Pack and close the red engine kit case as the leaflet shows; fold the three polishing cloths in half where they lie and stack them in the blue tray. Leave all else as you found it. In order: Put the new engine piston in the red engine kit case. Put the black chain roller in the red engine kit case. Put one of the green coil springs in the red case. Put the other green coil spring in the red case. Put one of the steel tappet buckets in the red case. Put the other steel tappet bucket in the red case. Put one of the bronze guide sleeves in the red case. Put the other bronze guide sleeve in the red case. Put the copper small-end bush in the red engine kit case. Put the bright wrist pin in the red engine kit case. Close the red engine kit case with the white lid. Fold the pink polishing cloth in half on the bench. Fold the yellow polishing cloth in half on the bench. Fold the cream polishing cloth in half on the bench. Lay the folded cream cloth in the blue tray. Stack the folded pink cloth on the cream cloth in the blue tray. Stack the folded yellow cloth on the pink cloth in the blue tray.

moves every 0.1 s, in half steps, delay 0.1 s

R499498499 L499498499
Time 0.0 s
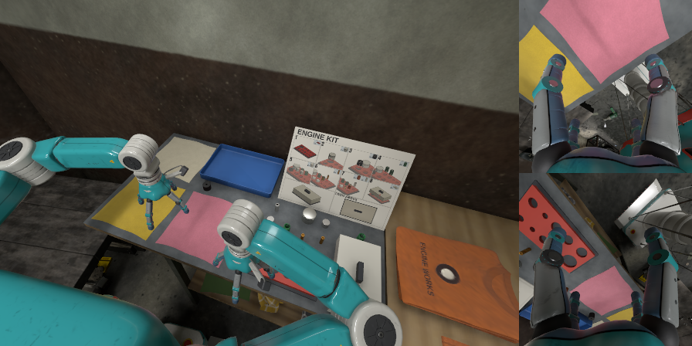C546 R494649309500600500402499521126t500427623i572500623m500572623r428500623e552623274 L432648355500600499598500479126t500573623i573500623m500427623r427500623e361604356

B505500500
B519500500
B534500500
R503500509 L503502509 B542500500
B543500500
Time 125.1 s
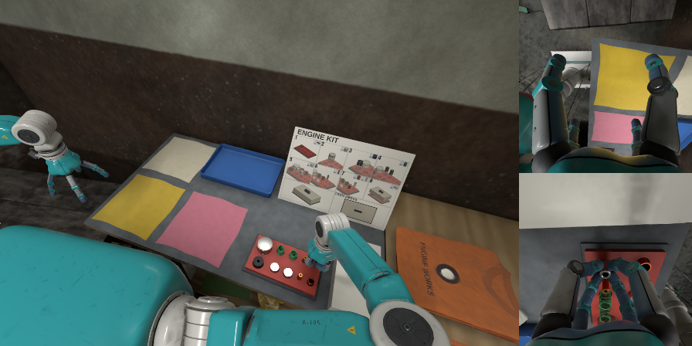C546 R551685329500600500408501460014t500487623i513500623m500513624r486500624e555601262 L362645374500600500446500584126t500573623i573500623m500427623r427500623e293595356

Rt500492499i508500499m500509499r493500499
Rt500493500i507500500m500507500
Rm500505500
hold
hold
hold
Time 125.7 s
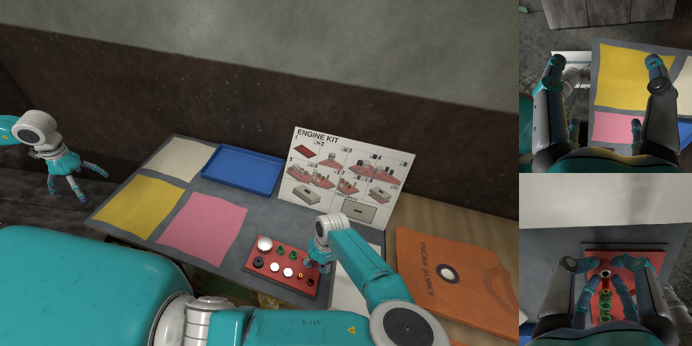C546 R551685329501600500408501460029t500479623i521500623m500521623r479500623e555601262 L362645374500600500446500584126t500573623i573500623m500427623r427500623e293595356

hold
R500492500t500492500i509500500m500509500r491500500
R500486500t500483500i517500500m500517500r483500500
R499476499t500477500i524500500m500524500r476500500
R500466497500502500500
R506458497500508500500
R514452495501518501500
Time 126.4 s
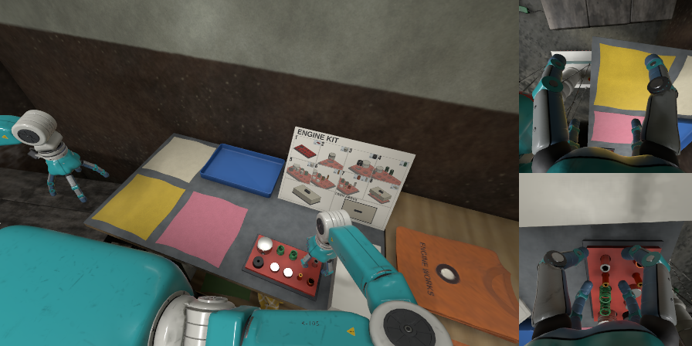C546 R551680329501600500408501461073t500456623i543500623m500543624r457500623e553597261 L362645374500600500446500584126t500573623i573500623m500427623r427500623e293595356

R521450490501526501500
R528452489500532500500
R540466486500534500500
R551480484500536500500
R558490479500538500500
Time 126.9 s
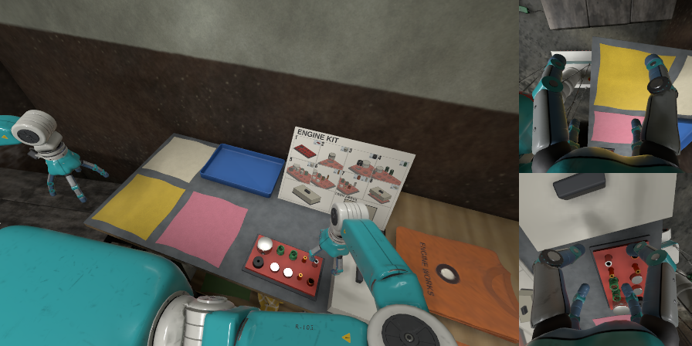C546 R559669326500600501401500487078t500455623i546500623m500546623r454500623e549589258 L362645374500600500446500584126t500573623i573500623m500427623r427500623e293595356

R561494480500538500500
R561498480500536500500
R558498479500534500500
R553498482500530500500
R544500485500524500500
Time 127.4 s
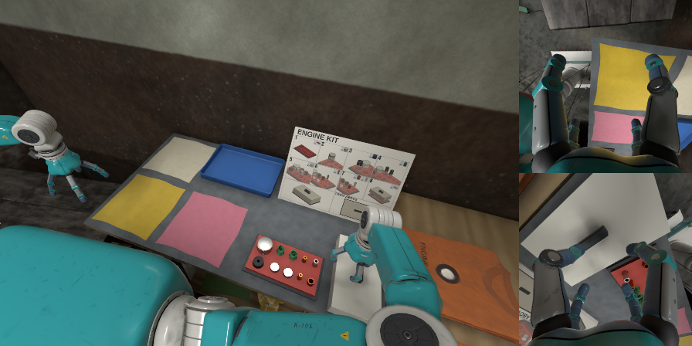C546 R575668321500600500402500521078t500455623i546500623m500546623r454500623e549589258 L362645374500600500446500584126t500573623i573500623m500427623r427500623e293595356

R531504489500518500500
R518504493500514500500
R509504497
R504504499
R501502499
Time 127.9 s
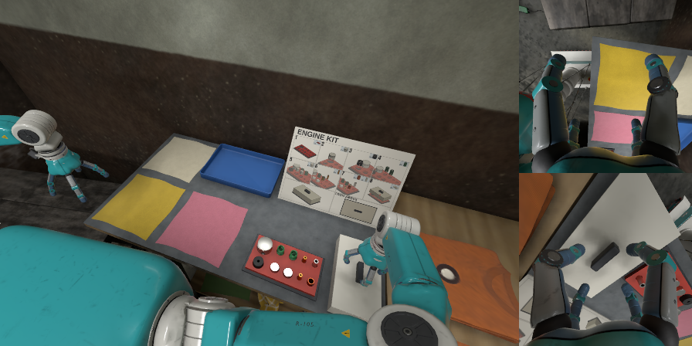C546 R581670319500600500406500534078t500455623i546500623m500546623r454500623e550590258 L362645374500600500446500584126t500573623i573500623m500427623r427500623e293595356

hold
R499498499
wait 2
R500500500t500503500i497500500m500497500r503500500
R500502500t500504500i494500500m500494499r506500500
R501506499t500502500i497500500m500497500r503500500
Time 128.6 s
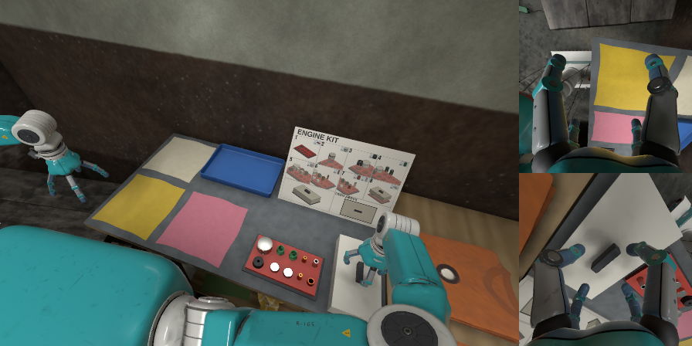C546 R581671319500600500406500533076t500456623i545500623m500545623r455500623e550591259 L362645374500600500446500584126t500573623i573500623m500427623r427500623e293595356

R501512499t500504500i495500500m500495500r505500500
R500518497t500499500i501500500m500501500r499500500
R500524497t500499500
R500524500
R500522500
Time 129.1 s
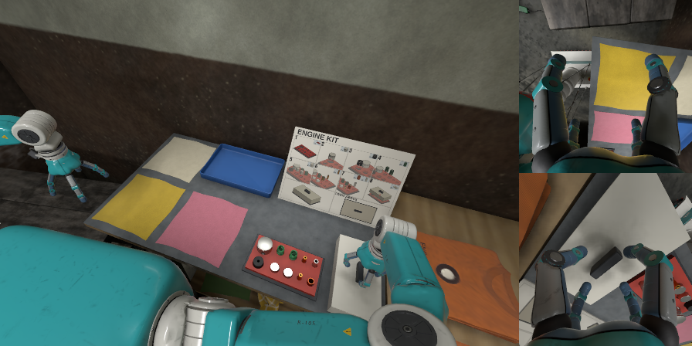C546 R582676319500600500406500533071t500457623i542500623m500542623r458500623e552593259 L362645374500600500446500584126t500573623i573500623m500427623r427500623e293595356

R501518499
R501512499
R500506500
R499502499
R499500499
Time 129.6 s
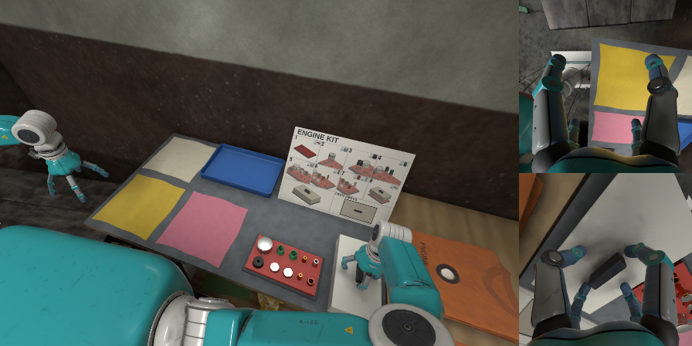C546 R582680319500600500406500533072t500457623i543500623m500543623r457500623e552595260 L362645374500600500446500584126t500573623i573500623m500427623r427500623e293595356

hold
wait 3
Rt500505500i495500500m500495500r505500500
hold
Rt500505500i495500500m500495500
Rt500505500i495500500m500495500r505500500
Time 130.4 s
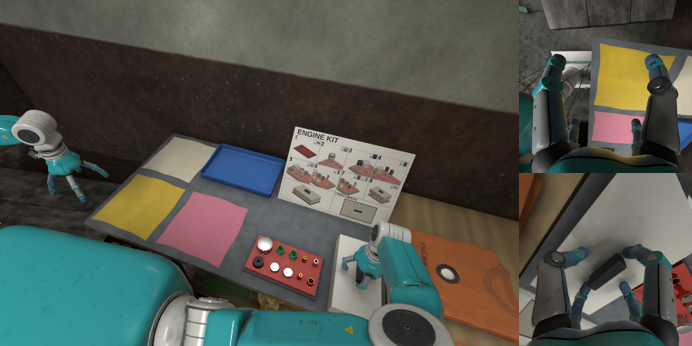C546 R582680319500600500406500533064t500462623i539500623m500539623r461500623e552595260 L362645374500600500446500584126t500573623i573500623m500427623r427500623e293595356

Rt500505500i495500500m500495500r505500500
Rt500505500i495500500m500495500
Rt500505500i499500500m500495500r505500500
Rt500505500i501500500m500495500r499500500
Rt500505500m500495500
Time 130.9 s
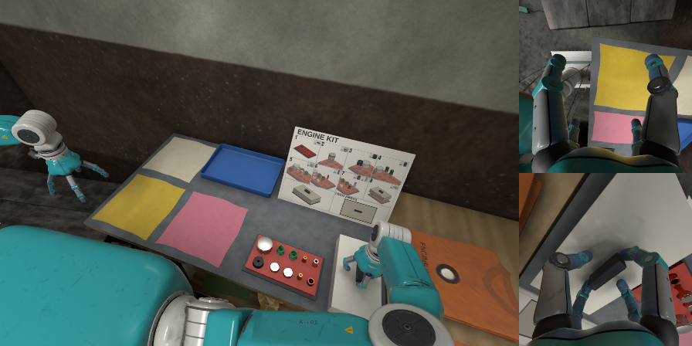C546 R582680319500600500406500533050t500469623i536500623m500532623r465500623e552595260 L362645374500600500446500584126t500573623i573500623m500427623r427500623e293595356

Rt500505500m500495500r499500500
Rt500505500i499500500m500495500
Rt500505500m500495500
Rt500505500m500495500
Rt500505500m500495500
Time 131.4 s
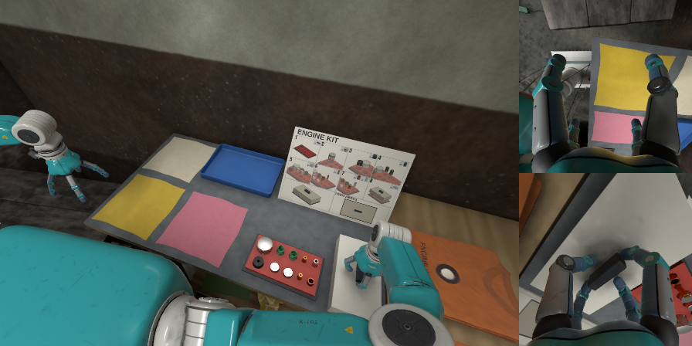C546 R582680319500600500406500533035t500477623i537500623m500525623r464500623e552595260 L362645374500600500446500584126t500573623i573500623m500427623r427500623e293595356

Rt500505500m500495500
Rt500505500m500495500
Rt500505500m500495500
Rt500505500m500495500
Rt500505500m500495500
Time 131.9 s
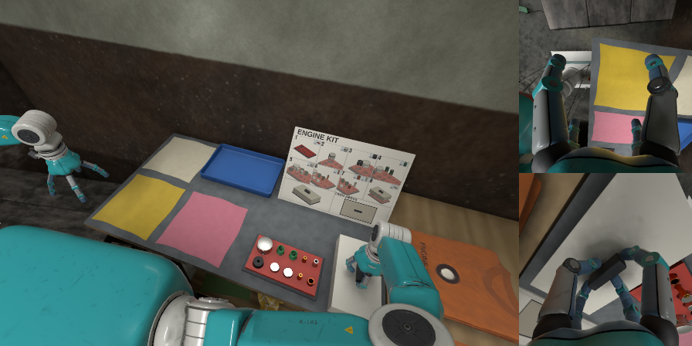C546 R582680319500600500406500533021t500484623i536500623m500518623r464500623e552595260 L362645374500600500446500584126t500573623i573500623m500427623r427500623e293595356

Rt500505500m500495500
Rt500505500m500495500
Rt500500499m500494500
Rt500500499m500494500
Rt500510495i487500497m500488493r512500497
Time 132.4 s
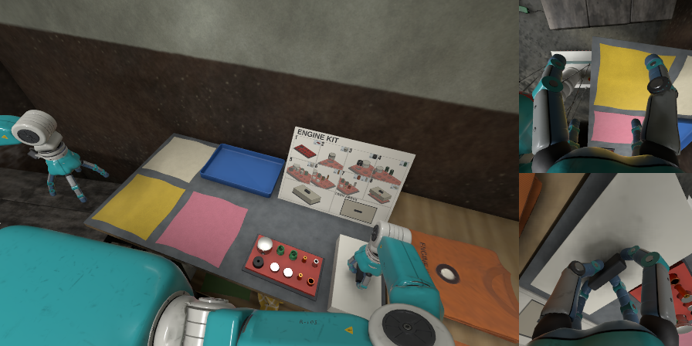C546 R582680319500600500406500533013t500486623i536500623m500513624r464500623e552595260 L362645374500600500446500584126t500573623i573500623m500427623r427500623e293595356

Rt500519490i475500492m500478485r525500492
Rt500524484i466500485m500471476r533500485
Rt500523485i468500486r532500486
Rm500471478
Rt500522486r531500487
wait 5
R500494500
R500490500
R499482499
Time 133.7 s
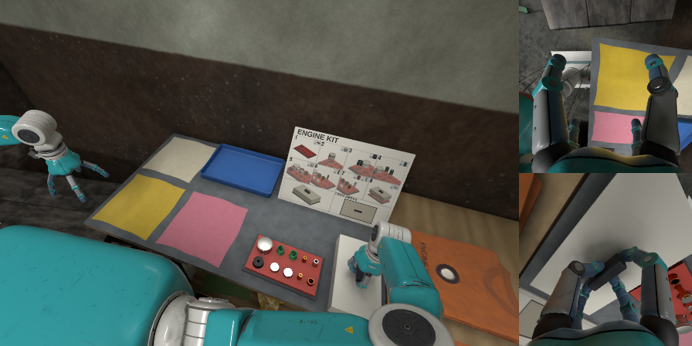C546 R582680319500600500406500533010t500489623i534500623m500512623r467500622e552595260 L362645374500600500446500584126t500573623i573500623m500427623r427500623e293595356

R499474499
R499466499500498500500
R499460499500494500500
R500456497500486500500
R499456499500478500500
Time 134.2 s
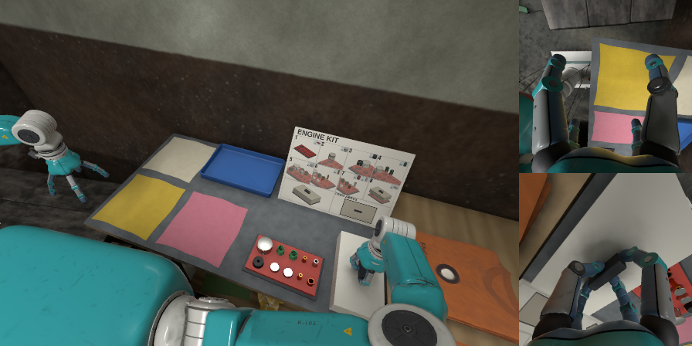C546 R582673319500600500405500530010t500489623i534500623m500512623r467500622e550591259 L362645374500600500446500584126t500573623i573500623m500427623r427500623e293595356

R494458500500472500500
R490460501501470499500i468499486r531499487
R482468501500470500500t500521486i468499486r531499487
R473476504500470500500i468499486r531499486
R465486507500470500500i468498486r531499487e496496490
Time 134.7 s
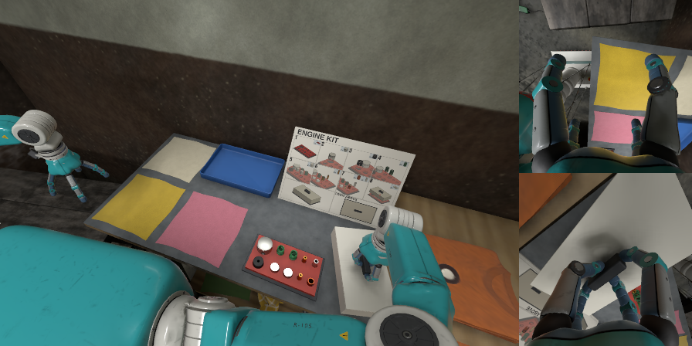C546 R579664319500600500400500504010t500489623i534500623m500512623r467500622e548587257 L362645374500600500446500584126t500573623i573500623m500427623r427500623e293595356

R459492507500472500500t500522486i468498486r531498487
R455496508500470500500i468498486r531498487
R453496507500470500500i468498486r531498487
R455496508500470500500t500521486i468498486r531498486
R455496508500470500500i468498486r531498486
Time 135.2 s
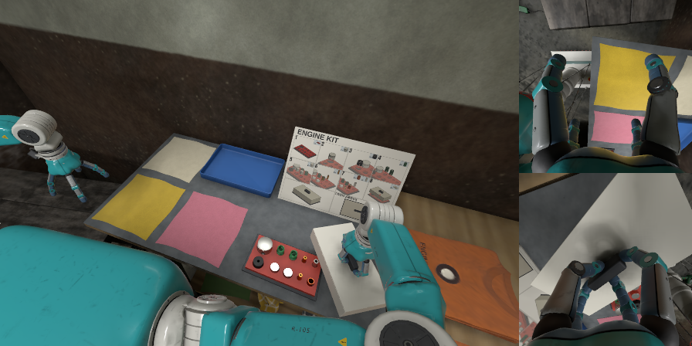C546 R567663322500600500403500476010t500489623i534500623m500512623r467500622e547585255 L362645374500600500446500584126t500573623i573500623m500427623r427500623e293595356

R453498509500470500500i468498486r531498487
R455496508500472500500i468498486r531498487
R455496508500470500500i468498486r531498487
R455496508500470500500i468498486r531498487
R453498509500470500500i468498486r531498487
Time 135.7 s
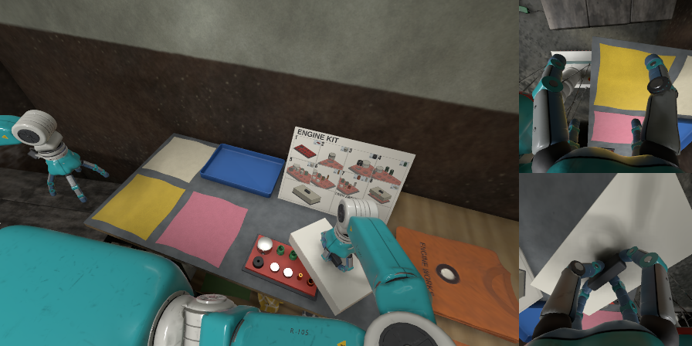C546 R555663324501600500413501450010t500489623i534500623m500512623r467500622e547586255 L362645374500600500446500584126t500573623i573500623m500427623r427500623e293595356

R455496508500470500500i468498486r531498487
R455496508500470500500i468498486r531498487
R455496508499472501500i468498486r531498487
R455496508499472501500i468498486r531498487
R455496508500470500500i468497486r531497487
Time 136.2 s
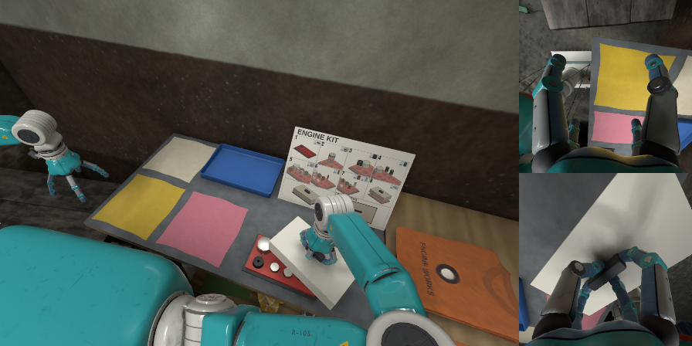C546 R543663327500600500430500428010t500489623i534500623m500512623r467500622e549589257 L362645374500600500446500584126t500573623i573500623m500427623r427500623e293595356

R455498508501470501500i468497486r531497487
R455498508500470500500i468497486r531497487
R457496508500472500500i468497486r531497487
R462496507500474500500i468497486r531497487
R467498504500478500500i468497486r531497487
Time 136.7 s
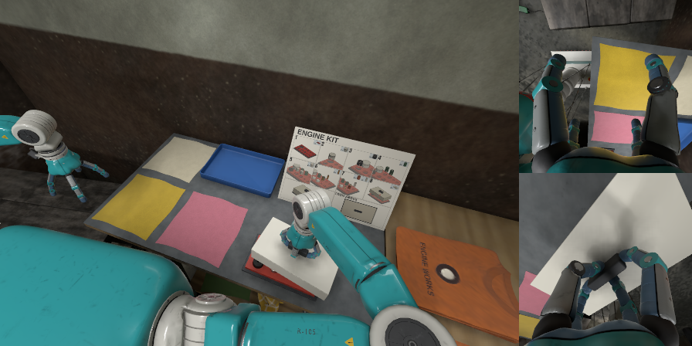C546 R531663329500600500452500412010t500489623i534500623m500512623r467500622e553595262 L362645374500600500446500584126t500573623i573500623m500427623r427500623e293595356

R475500503500484500500i468497486r531497487
R483504503500490500500i468497486r531497487
R490508501i468497486r531497487
R494506500500498500500i468497486r531497487
R499502499i468497486r531497487
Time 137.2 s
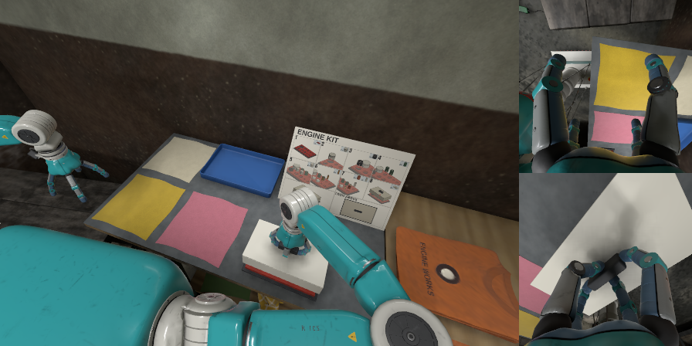C546 R526664330500600500462500407010t500489623i534500623m500512623r467500622e555600264 L362645374500600500446500584126t500573623i573500623m500427623r427500623e293595356

Ri468497486r531497487
Ri468497486r531497487
R500498500i468497486r531497487
Rt500521487i468496486r531496487
Ri468496486r531496487
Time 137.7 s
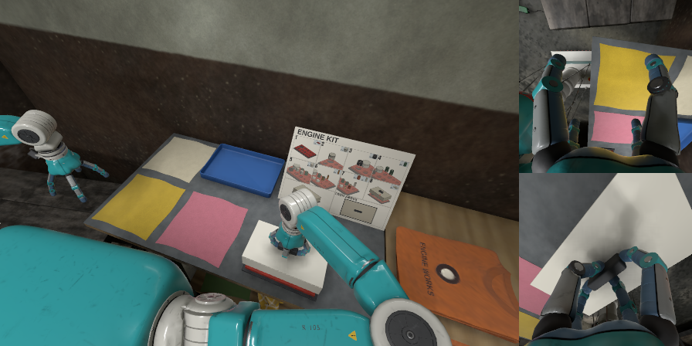C546 R526665330500600500463500407010t500489623i534500623m500512623r467500622e555601265 L362645374500600500446500584126t500573623i573500623m500427623r427500623e293595356

Ri468496486m500472479r531496487
Ri468496486r531496487
Ri468496485r531496486
Ri468496485r531496486
Ri468496486r531496487
R500498497i468496486r531496487
R500502497i468496486r531496487
R499506499501500501500i468496486r531496487
R500512500i468496486r531496487
R501516499503500500500i468496485r531496486
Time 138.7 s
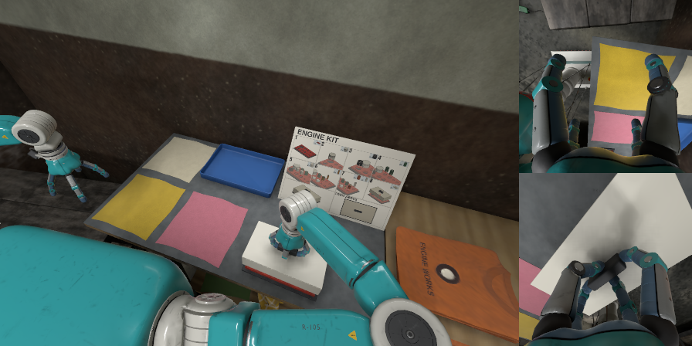C546 R526667330500600501463501407010t500489623i534500623m500512623r467500622e555601264 L362645374500600500446500584126t500573623i573500623m500427623r427500623e293595356

R500518500i468496485r531496486
R500518500t500521486i468496485r531496486
R499518499i468496485r531496486
R499514499i468496485r531496486
R499510499i468496485r531496486
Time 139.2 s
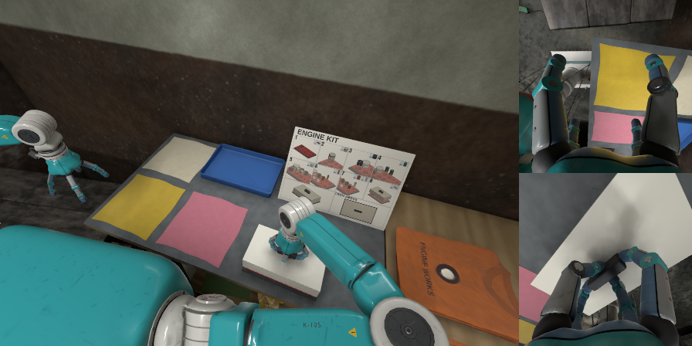C546 R526673330500600502463502407010t500489623i534500623m500512623r467500622e556603265 L362645374500600500446500584126t500573623i573500623m500427623r427500623e293595356

R501506499i468496485r531496486
R501502499i468496485r531496486
R499500499i468496485r531496486
R499498499i468496485r531496486
Ri468496485r531496486
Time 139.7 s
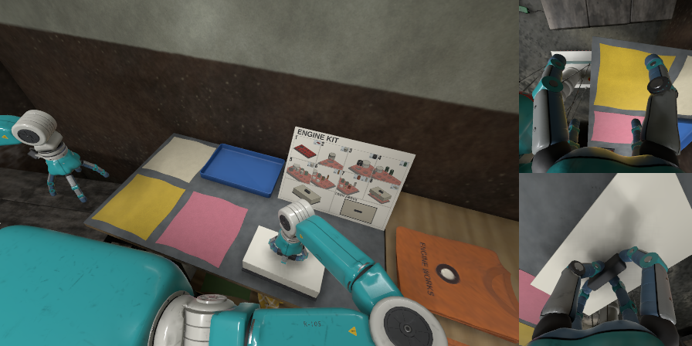C546 R526675330500600502463502407010t500489623i534500623m500512623r467500622e556604266 L362645374500600500446500584126t500573623i573500623m500427623r427500623e293595356

Ri468496485r531496486
Ri468496485r531496486
Ri468496485r531496486
Ri468496485r531496486
Ri468495485r531496486
Rt500521487i468495486m500473480r531495486
Ri468495486r531495486
R500496500i468495485r531495486
Ri468495485r531495486
R499498501i468495485r531495486
Ri468495486r531495486
R500500500i468495486r531495486
R501502499i468495486r531495486
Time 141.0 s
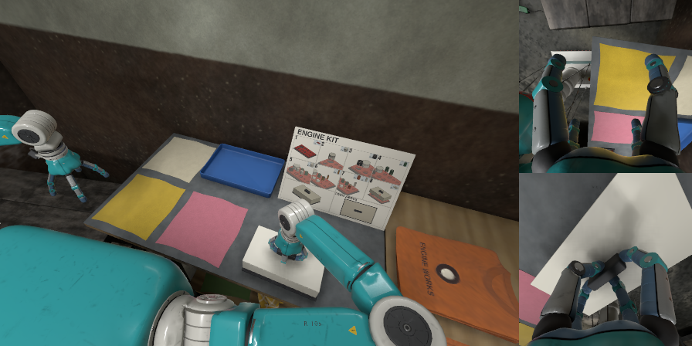C546 R526675331500600502463502407010t500489623i534500623m500512623r467500622e557605266 L362645374500600500446500584126t500573623i573500623m500427623r427500623e293595356

R500504497i468495486r531495486
R499504499i468495486r531495486
R499504499i468495486r531495486
R500504500i468495486r531495486
R500502500i468495486r531495486
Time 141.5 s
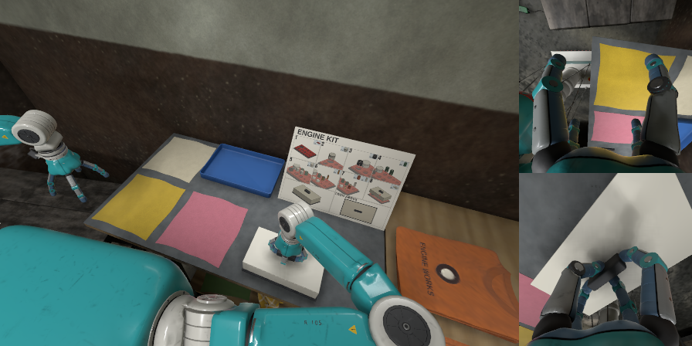C546 R526677331500600502463502407010t500489623i534500623m500512623r467500622e557606266 L362645374500600500446500584126t500573623i573500623m500427623r427500623e293595356

R499502499i468495486r531495486
R500500497i468495485r531495486
R500500497i468495485r531495486
Ri468495485r531495486
Ri468495485r531495486
Ri468495485r531495486
Ri468495485r531495486
Ri468495485r531495486
Ri469495485r531495486
Ri469495485r531495486
Ri469495485r531495486
Rt500516491i475498491m500479486r524498491
Rt500506497i491498498m500492496r509498498
R500498500t500499500i501500500m500501500r499500500
Rt500498500i502500500m500502500r498500500
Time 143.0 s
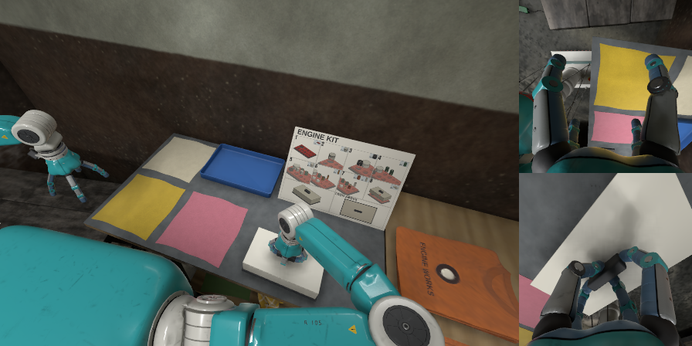C546 R526678331500600502463502407011t500488623i534500623m500513623r466500622e557606266 L362645374500600500446500584126t500573623i573500623m500427623r427500623e293595356

Rt500497500i503500500m500503500r497500500
Rt500496500i503500500m500504500r496500500
Rt500479499i512500500m500520499r488500500
Rt500476500i519500500m500526500r481500500
Rt500477500i516500500m500524500
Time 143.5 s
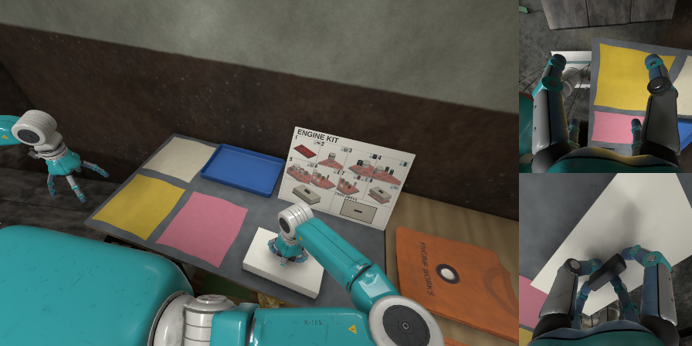C546 R526678331500600502463502407035t500475623i542500623m500523623r458500623e557606266 L362645374500600500446500584126t500573623i573500623m500427623r427500623e293595356

Ri508500500r492500500
Ri499500500r501500500
Ri496500500r505500500
Ri494500500r506500500
Ri493500500r507500500
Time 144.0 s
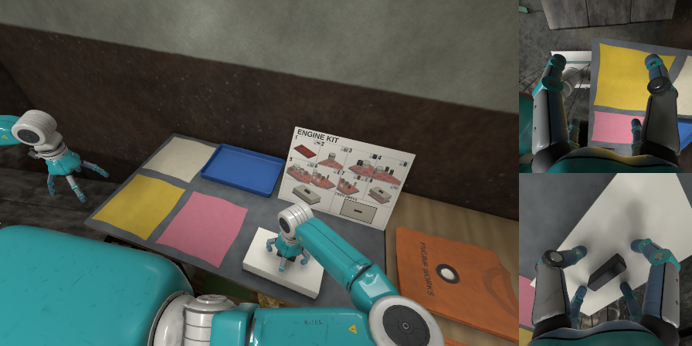C546 R526678331500600502463502407071t500458623i551500623m500542623r449500623e557606266 L362645374500600500446500584126t500573623i573500623m500427623r427500623e293595356

Ri493500500r507500500
Ri494500500
hold
Lt500496500i496500500m500504500r504500500
R499496499 L503498500t500488500i488500500m500512500r512500500
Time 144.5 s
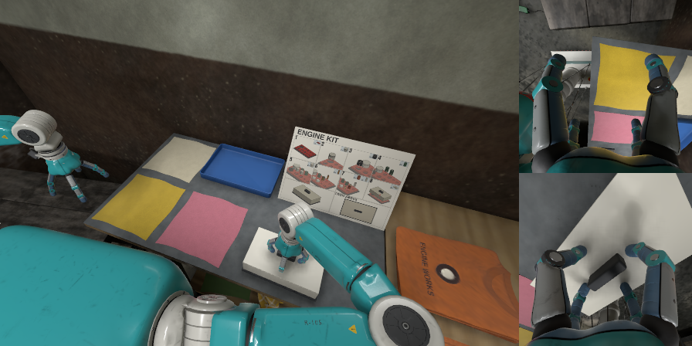C546 R526678331500600502463502407071t500458623i543500623m500542623r456500623e557606266 L362645374500600500446500584126t500573623i573500623m500427623r427500623e293595356

R499492499 L507500501t500488500i488500500m500512500r512500500
R500484497 L513502504t500490500i489500500m500511500r511500500
R501478499 L520504506t500493500i489500500m500511500r511500500
R499468501 L528506509500502500500t500495500i489500500m500511500r511500500
R497462503 L538510513500504500500t500495500i489500500m500511500r511500500
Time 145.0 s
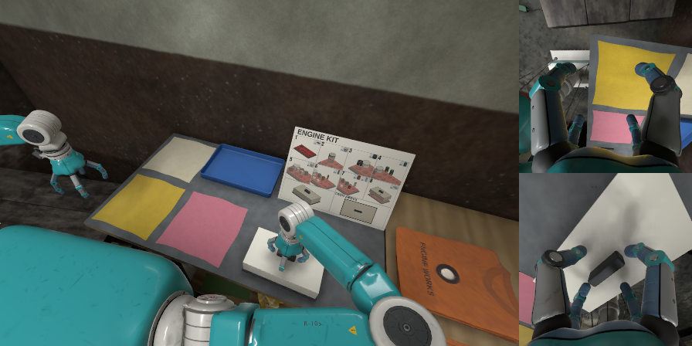C546 R526675331500600502463502407071t500458623i543500623m500542623r457500623e556604266 L366646375500600500446500584099t500557624i556500624m500444624r444500624e297595360

R490458513500508500500 L549512519t500495500i489500500m500511500r511500500
R481460524500516500500 L556514520501504499500t500493500i489500500m500511500r511500500
R473474538499520501500e515554555 L563516522t500492500i488500500m500512500r512500500
R464488549499522501500 L566518522500504500500t500491500i488500500m500512500r512500500
R460498556500522500500 L569518525501504501500t500491500i488500500m500512500r512500500
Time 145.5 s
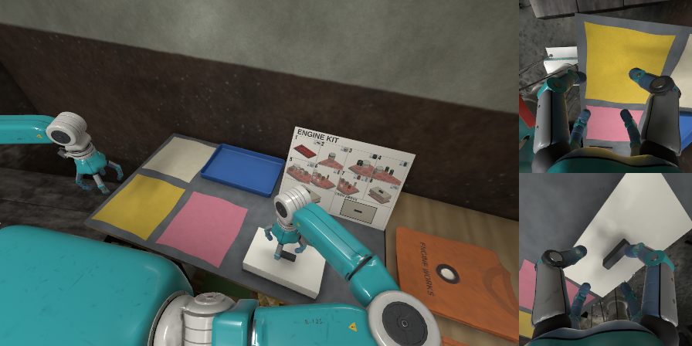C546 R521666337500600502452501412071t500458623i543500623m500542623r457500623e559613276 L380651380500600500449500586074t500548624i540500624m500460624r460500624e311598371

R460502556500522500500 L568518526501504501500t500490500i489500500m500511500r511500500
R460502556500522500500 L568518523501504499500t500488500i494500500m500506500r506500500
R457502556500522500500 L568518523501504499500t500487500i495500500m500505500r505500500
R457502556500522500500 L568518523500504500500t500496499i494500498m500506498r506500498
R460502556500524500500 L569516525500504500500t500490497i483500494m500517494r517500494
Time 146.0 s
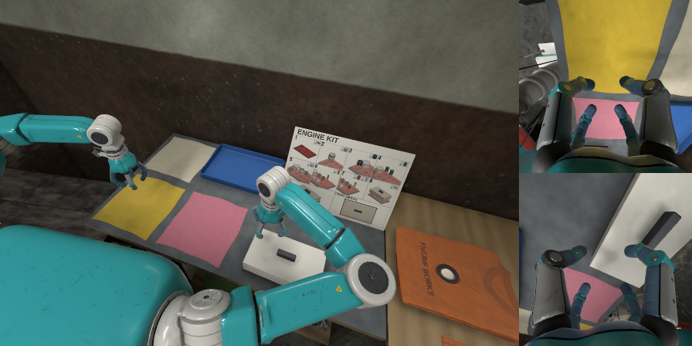C546 R510667353500600501435501424071t500458623i543500623m500542623r457500623e555626299 L399656387500600500452500588045t500531624i528500624m500472624r472500624e330602378

R460502556500524500500e471502570 L568516523501504499500t500497499i496500499m500504499r504500499
R457502556500522500500e468494568 L568518523501504499500t500490498i491500497m500509497r509500497
R457500556500522500500e465502565 L568518523501504499500t500500502i508500503m500492503r492500503
R460500556500522500500e464508558 L569518525501504499500t500501501i508500502m500492502r492500502
R460502556500522500500e461492558 L568520523500506500500
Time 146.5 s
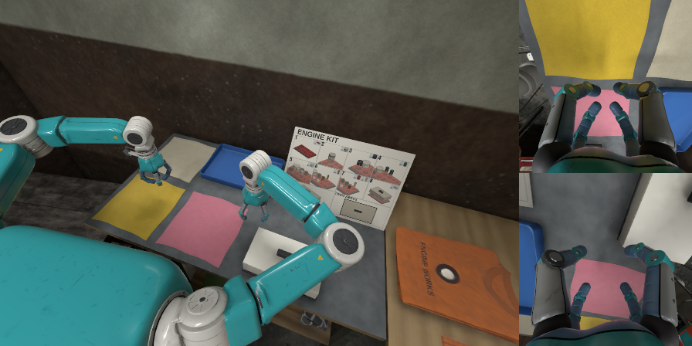C546 R499668369500600500420500440071t500458623i543500623m500542623r457500623e546628318 L418662394500600500456500590031t500524622i520500621m500480622r480500621e349606381

R458502555501524501500e463490550 L566522522
R461510552501524501500e460500550 L561532519501504499500
R465516548501522499500 L555538519
R473530535501514499500 L545546515
R483538522500506500500 L537544512
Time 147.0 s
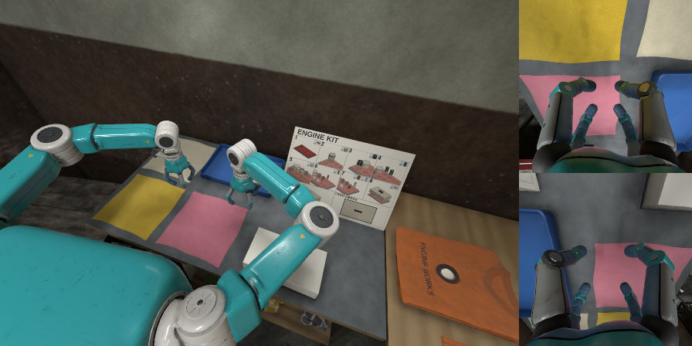C546 R489672383501600500409501458071t500458623i543500623m500542623r457500623e536628330 L434671401500600500459500591040t500527623i527500623m500473623r473500623e367613379

R494542508 L527542507
R499536501 L518536504501500501500
R500526497 L511528503
R500518497 L508518503
R499510499 L504510501
